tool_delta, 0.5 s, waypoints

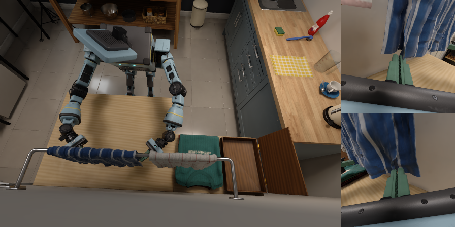R -456 936 150, 68 0 -73, -73 0 -68, 2. L -135 944 138, -75 0 -67, -67 0 75, 2. Base. Camera 1131, 3 91 42, 100 -4 0

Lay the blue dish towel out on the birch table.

R533400396469476520503 L538596401533474481498 B500500500
